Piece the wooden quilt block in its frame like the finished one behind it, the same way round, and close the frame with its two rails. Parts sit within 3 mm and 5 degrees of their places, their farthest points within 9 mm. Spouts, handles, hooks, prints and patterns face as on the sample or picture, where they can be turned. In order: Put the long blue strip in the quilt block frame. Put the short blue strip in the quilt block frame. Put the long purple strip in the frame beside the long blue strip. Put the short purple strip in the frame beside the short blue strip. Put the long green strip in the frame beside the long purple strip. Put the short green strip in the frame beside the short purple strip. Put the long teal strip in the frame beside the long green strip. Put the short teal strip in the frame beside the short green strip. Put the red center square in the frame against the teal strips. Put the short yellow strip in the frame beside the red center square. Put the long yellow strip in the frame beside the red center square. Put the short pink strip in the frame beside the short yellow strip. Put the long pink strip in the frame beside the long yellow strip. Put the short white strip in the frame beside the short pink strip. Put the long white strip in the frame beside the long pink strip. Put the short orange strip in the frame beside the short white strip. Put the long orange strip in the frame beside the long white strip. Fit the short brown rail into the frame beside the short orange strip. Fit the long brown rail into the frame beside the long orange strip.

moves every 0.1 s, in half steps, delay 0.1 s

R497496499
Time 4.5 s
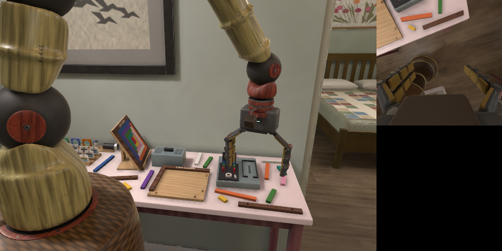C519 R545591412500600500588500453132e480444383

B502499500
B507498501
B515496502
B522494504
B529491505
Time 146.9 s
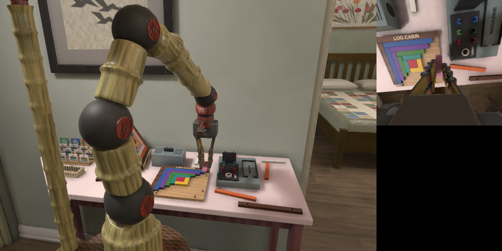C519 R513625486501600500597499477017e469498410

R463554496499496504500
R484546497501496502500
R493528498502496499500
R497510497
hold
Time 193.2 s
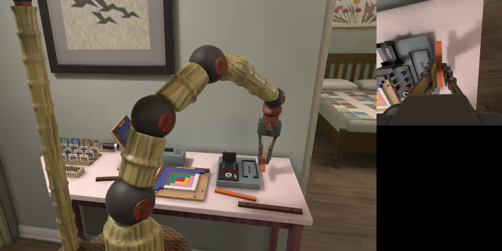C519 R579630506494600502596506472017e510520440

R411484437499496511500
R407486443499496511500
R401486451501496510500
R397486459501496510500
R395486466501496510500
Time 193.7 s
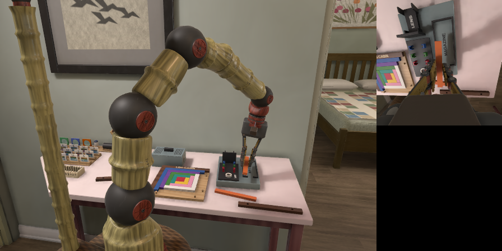C519 R556625491487599504596514475017e495508426

R392486475501496510500
R391488484501496510500
R391494491499496511500
R394510492499496511500
R403528493501496510500
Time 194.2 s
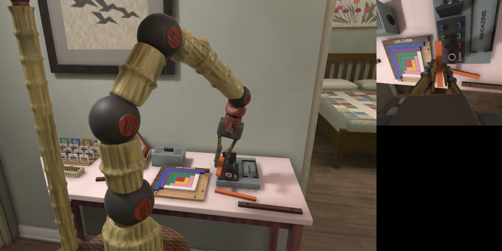C519 R528623485479598505595521478017e480502416

R430544494503496509500
R459550497503496509500
R482544498501496510500
R493530498501498508500
R499512498502500506500
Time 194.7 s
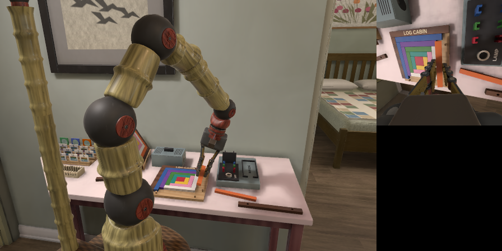C519 R512633485471596505594529482017e479503417

hold
hold
hold
hold
hold
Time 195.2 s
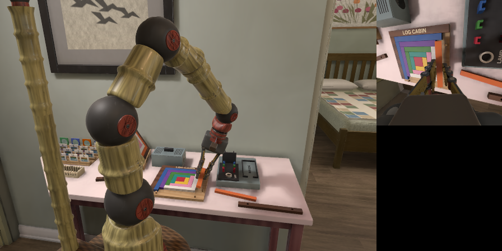C519 R512635485469595506593532482017e480504419

hold
R501498497
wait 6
R499506498
R497516499
R497520499
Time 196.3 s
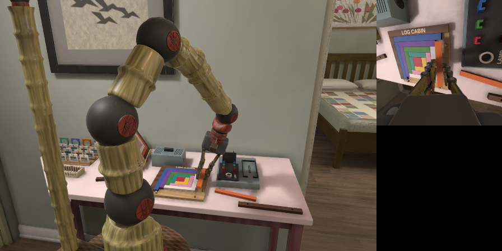C519 R512637484469595506593532482017e480504419

R498518501
R498512501
R498506501
R498502501
R498500501500500500510
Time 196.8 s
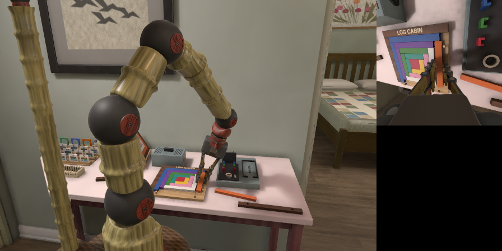C519 R512641485469595506593532482017e482506421

R498500501500500500506
hold
R499500498
hold
hold
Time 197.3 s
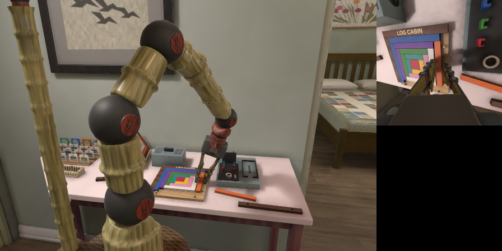C519 R512641485469595506593532482023e482506421

hold
R495498498
R493496498
R492496501
R492496503
hold
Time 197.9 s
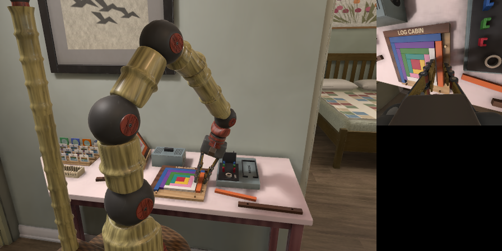C519 R511640485469595506593532482023e482506421

R497496499
hold
hold
R503490497
R505480496
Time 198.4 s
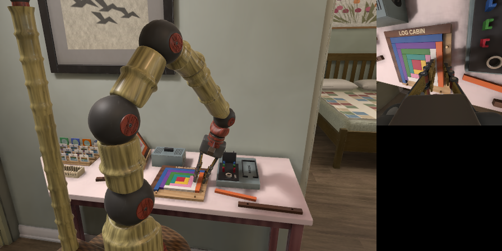C519 R511640486469595506593531482023e481506421

R506472498
R505468496501504497507
R511470494499516496500
R515474489499528496500
R521480487499534496500
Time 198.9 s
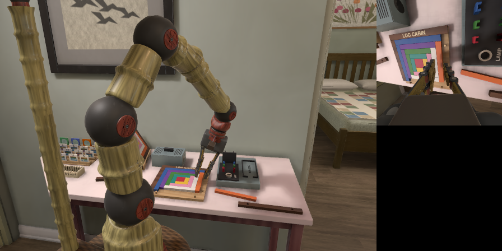C519 R513634485471595508592530475023e479504418

R525480485498536494500
R525482485497538492500
R525484485496538493500
R526488483496538495500
R528488482496536495500
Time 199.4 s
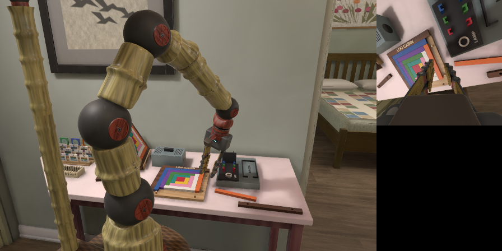C519 R519630481480597514580525445030e475501411

R526488483496536495500
R526488483494538494500
R526490483494538494500
R526490485494538496500
R526490483494538496500
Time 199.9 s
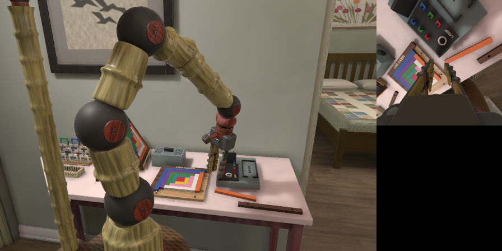C519 R526628477489598515558519421030e472500407

R526490483494538496500
R528492482494536496500
R528494482493536498500
R528496482493538498500
R528498482493538498500
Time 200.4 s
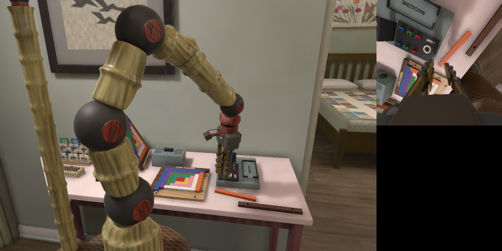C519 R533626473496599512528513405030e472499406

R525500481493538498500
R525502481493538498500
R524508483493538498500
R523512486494536500500
R519518487492536501500
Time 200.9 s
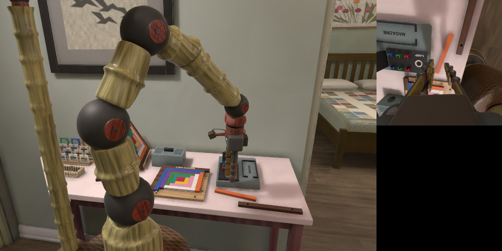C519 R540628469500600507494507400030e474499407

R515522489492538501500
R509526490494536500500
R506526494496532499500
R502524495496522501500
R501520496498512501500
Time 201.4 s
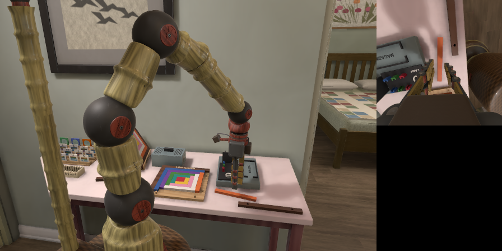C519 R543635467500600501463501407030e479501412

R501510497
R499502498
R497496499500500500500
R497498499
hold
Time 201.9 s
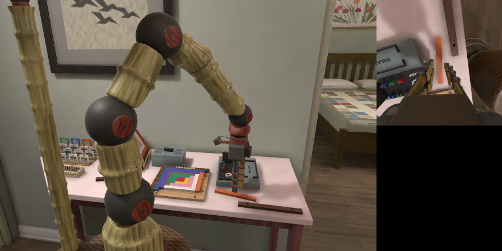C519 R543637466500600500460500408030e481502413

hold
hold
R499496498
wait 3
R499508498
R499518498
R499526498
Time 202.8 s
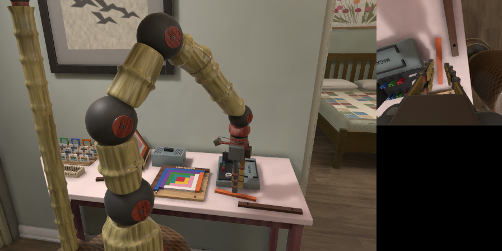C519 R544638466500600500460500408030e482502414

R499524498
R499518498
R497510499
hold
hold
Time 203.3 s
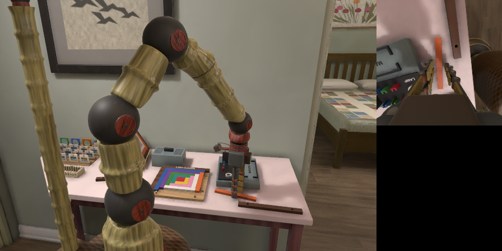C519 R543644466500600500460500408030e484504416

R499498498500500500481
hold
hold
hold
hold
hold
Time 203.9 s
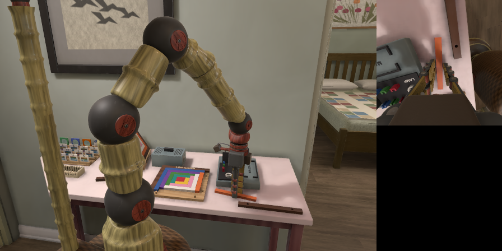C519 R543644466500600500460500408018e485504416

hold
hold
R499494498
R499484498502500499500
R496470499504498499500
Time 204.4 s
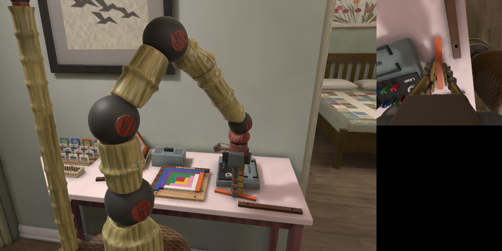C519 R544644466500600500460500408017e485504416

R483454499507494496500
R468444498511492494500
R438448498511492496500
R413460498512492498500
R398476499512490498500
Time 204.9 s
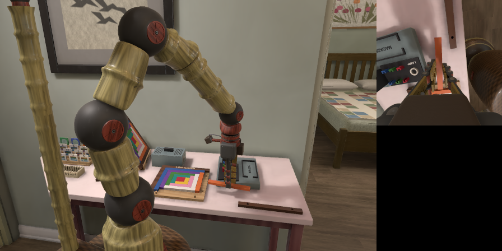C519 R534632466503600508466509407017e473500407

R394488498512490498500
R393496496512490498500
R392500494512492498500
R393502496513492500500
R398504497513490500500
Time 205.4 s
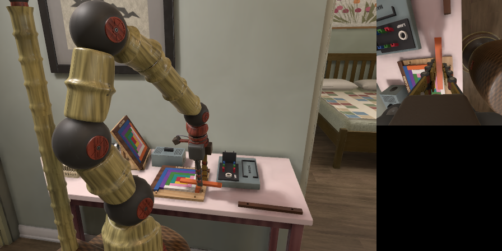C519 R507631466507598519474520406017e455499389

R412510496513490500500
R429516497513490500500
R455518498511492502500
R478516499509494501500
R493510498
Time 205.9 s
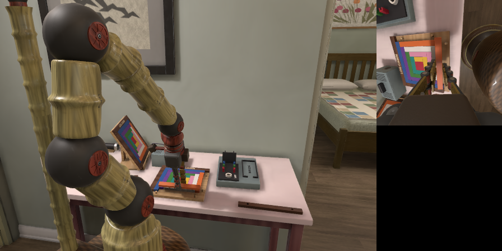C519 R489634466506595529482530406017e449501374

hold
hold
hold
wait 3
R504504499
R506512498
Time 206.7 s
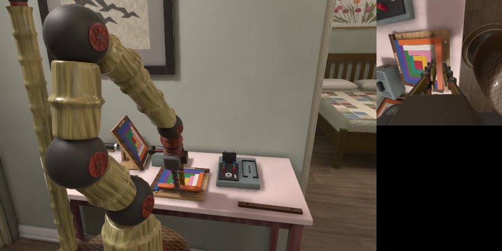C519 R488635466506595531482531407017e449502374

R504518499
R502516499
R497512499
R498506501
hold
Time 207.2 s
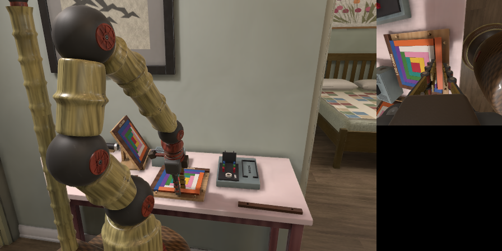C519 R488640466506595530482531407017e451502378

R499498498503500501510
R499498498503500501506
R499498498500500500500
hold
hold
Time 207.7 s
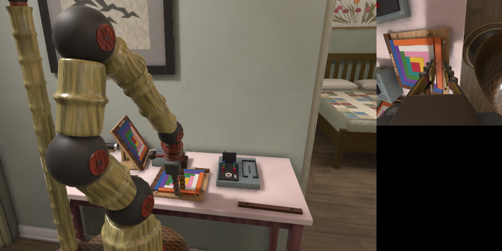C519 R488640467506595531482531407025e451502378

R501496502
R501494504
R502494506
R499496504
R499498503
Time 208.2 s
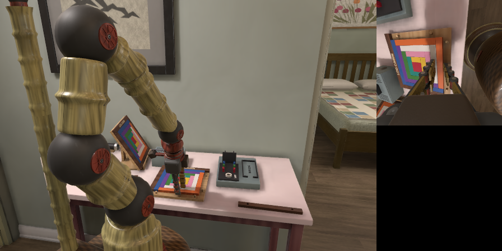C519 R488640468506595531482531407023e452501379

hold
hold
R501490496
R498480494
R494466496500498500500
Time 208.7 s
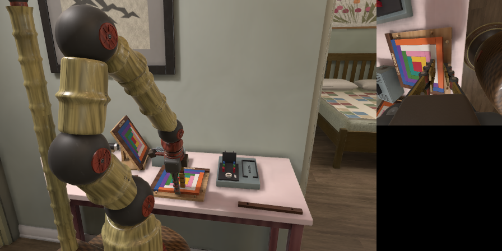C519 R488639468506595531482531407023e452501379

R485456501498498501509e492500469
R462458517494496502500e510496480
R433468531490492501500e530492500
R412480540488490502500e540490524
R402488546489490504500e538490542
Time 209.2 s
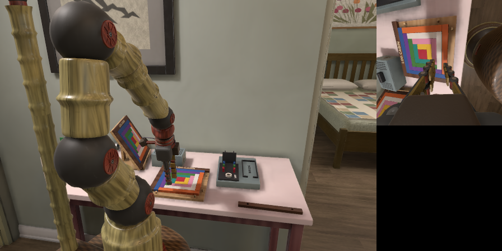C519 R478630472505596526486526405025e453501374

R398494547489492504500
R395496546491492503500
R395498546491490503500
R395498546489490504500
R396500548489490504500
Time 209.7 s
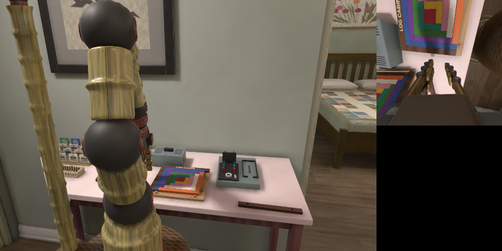C519 R451629485503599516493516402032e460498389

R398500547491490503500
R401504544491492503500
R406510540489492504500
R422522533489492504500
R443528526491490503500
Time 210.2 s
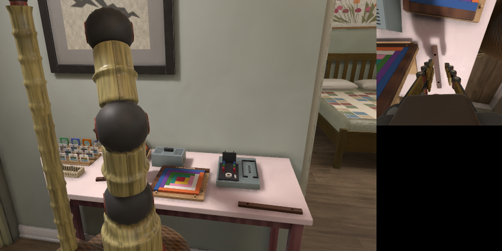C519 R426631498501600506501506400032e453499411

R468528513492492503500
R487522505494494502500
R497512499
R499502498
R499496498501500502500
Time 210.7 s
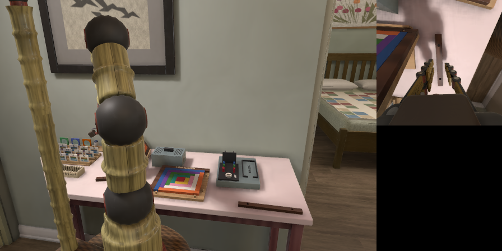C519 R420637500501600500506500400032e448503423

hold
R501498497
R501498497
hold
hold
hold
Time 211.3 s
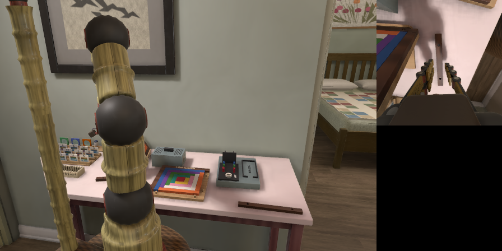C519 R420637500500600500506500400032e448503423

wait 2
R501508497
R501518497
R501524496
R501522497
R501518497
R501510497
